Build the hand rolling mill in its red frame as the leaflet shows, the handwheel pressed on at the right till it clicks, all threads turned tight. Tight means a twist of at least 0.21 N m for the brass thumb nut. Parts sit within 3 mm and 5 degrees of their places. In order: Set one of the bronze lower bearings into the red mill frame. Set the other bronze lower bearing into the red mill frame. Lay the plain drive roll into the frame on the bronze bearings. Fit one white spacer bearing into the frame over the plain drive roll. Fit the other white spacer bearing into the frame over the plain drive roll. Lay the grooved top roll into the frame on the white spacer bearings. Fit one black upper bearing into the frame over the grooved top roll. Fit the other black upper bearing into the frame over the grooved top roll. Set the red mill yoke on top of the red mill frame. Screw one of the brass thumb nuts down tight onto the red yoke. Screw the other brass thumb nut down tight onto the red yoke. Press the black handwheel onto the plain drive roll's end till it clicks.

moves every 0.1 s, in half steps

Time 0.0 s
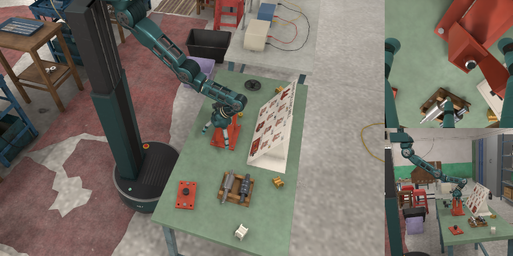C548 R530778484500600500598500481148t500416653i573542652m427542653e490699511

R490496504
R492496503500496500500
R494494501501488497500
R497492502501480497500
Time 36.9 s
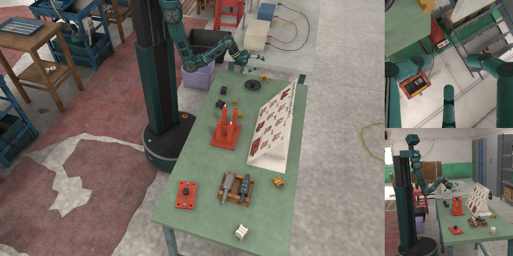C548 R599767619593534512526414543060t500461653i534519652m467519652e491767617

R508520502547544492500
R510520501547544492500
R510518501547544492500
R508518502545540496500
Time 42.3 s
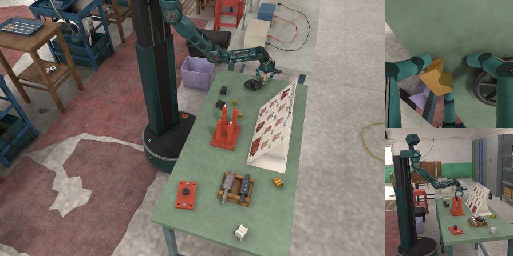C548 R613803621502600509404504474060t500461653i533519652m467519652e526748613

hold
hold
Rt500503500i498499500m502499500
Rt500509500i493496500m507496500
R497502499500500500500t500512500i490494500m510494500
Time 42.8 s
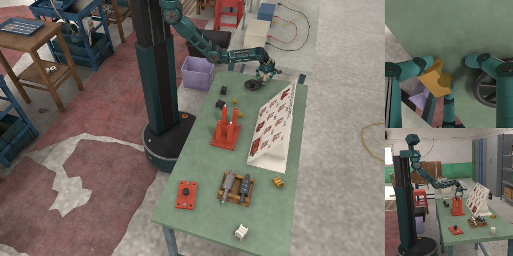C548 R613804621502600508404505474055t500465653i532518652m469518652e526748613

Rt500511500i490494500m510494500
Rt500505500i497498501m504498500
Rt500500499i497498501m500500499
Rt500504498i498499499m506497498
Rt500509497i493496497m511493496
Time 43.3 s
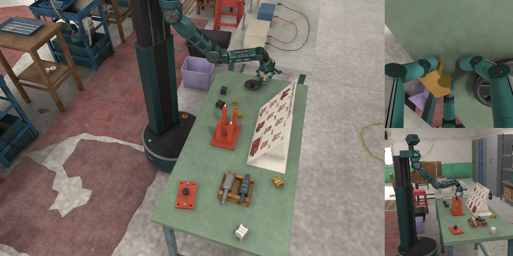C548 R613804621502600508404504474040t500472652i523513652m473516653e526748614

Rt500513496i489493495m517490494
Ri489494495m517490493
Ri493496497
hold
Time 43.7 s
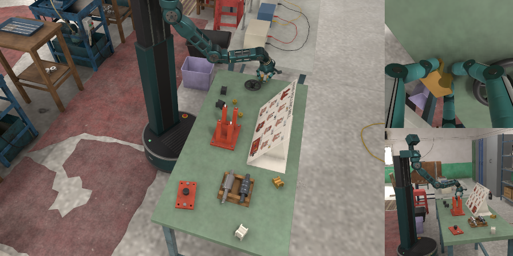C548 R613804621502600509404504474030t500474652i512507647m473516653e527748613

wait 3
R496502500
hold
hold
R496498500494496501500
R497492502488492503500
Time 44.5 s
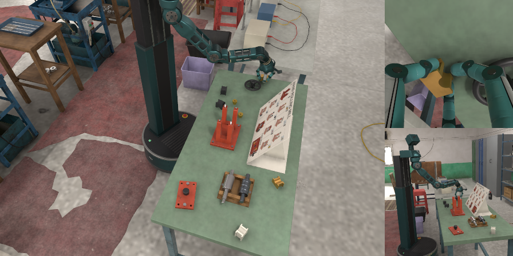C548 R613803622501600506404503472030t500474652i511506647m473516653e527747614

R499488503480488503500
R499488503473484502500
R500486504467480504500t500511496m517491493
R499488506463478504500
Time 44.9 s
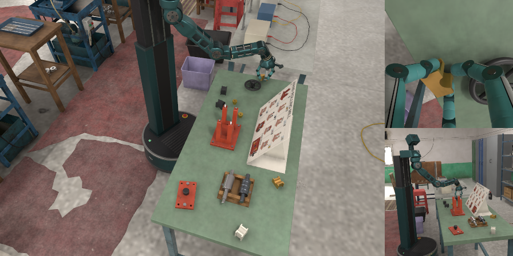C548 R614801622499599485409493460027t500475652i511506647m475514652e529745618

R499488506462476503500
R497488507461476501500
R494490506460476499500
R494492506460476496500
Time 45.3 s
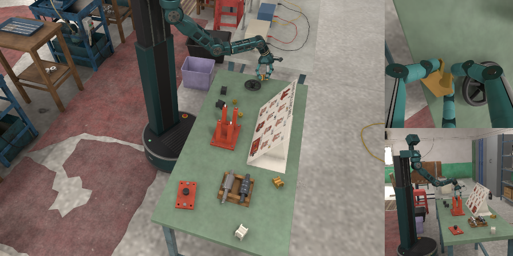C548 R614799623503590456417478449027t500475652i511506647m475514652e530744625

R494494506461476494500m516492493
R494494506461476494500
R494496506460476492500
R493498507461476491500
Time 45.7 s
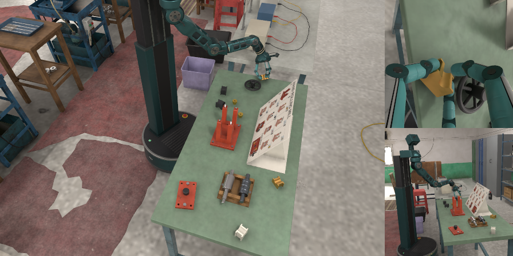C548 R614798624518573434425466443027t500475652i511506647m475514652e525747631

R491498505462476488500
R490500504463476485500
R490502504466478486500
R490502504468480487500
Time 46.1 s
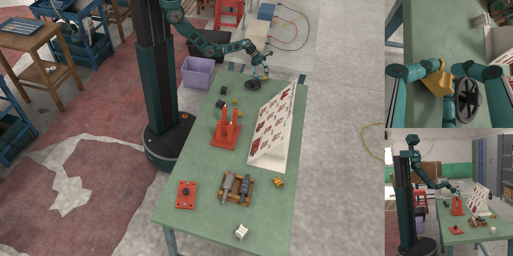C548 R614798625536551422431457441027t500475652i511506647m475514652e518752634

R492502503474482488500
R491504501479486489500
R492506498486490492500
R493508497491494496500t500509497m512494496
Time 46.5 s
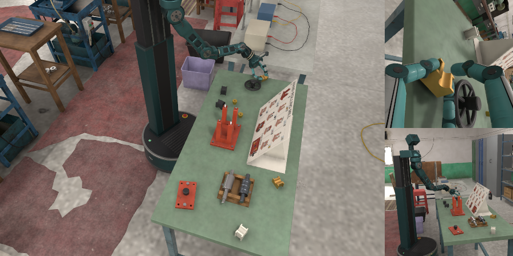C548 R614799625547536419434454441027t500475652i511506647m476514652e513755635

Rt500503499m504498499
Rt500500499m499501501
Rt500499499i501501500m498501500
Rt500499500i502501500m498501500
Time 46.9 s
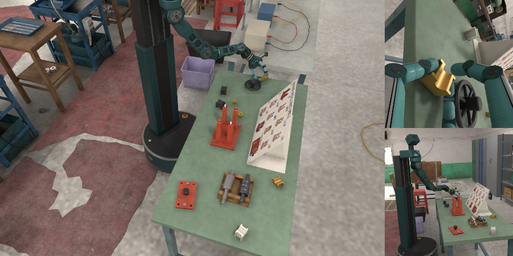C548 R614799625547536419434453441030t500473652i511506647m474515653e513755635

Rt500498500i503502500m498501499
Rt500494501i508505502m495503500
Rt500487500i517510504m491505500
Rt500488500i517510504m493504500
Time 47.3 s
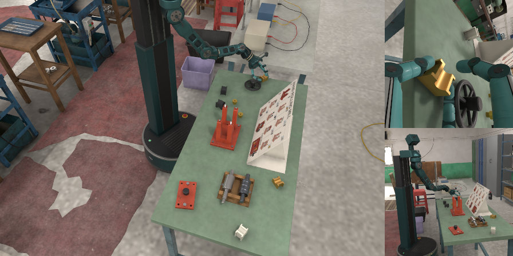C548 R614799625547536419434453441043t500467653i519511649m470518652e513755635

Rt500494500i514508503m497502500
hold
Rt500501500i504502501
R494496499i502501501
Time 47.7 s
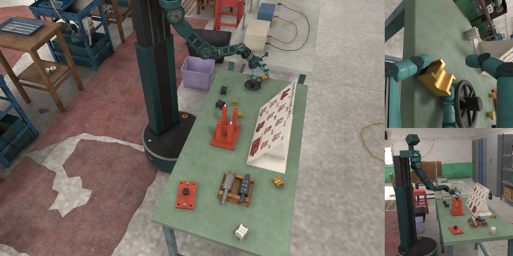C548 R614799625547536419434453441060t500461652i532518652m466520652e513755635

R491488505
R487478513
R482470520
R480466524
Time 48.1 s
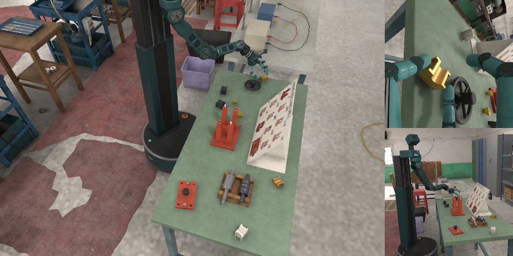C548 R612795629547536419434453441061t500461652i533519652m466519652e511756636

R482468520
R488476515
R493486507
hold
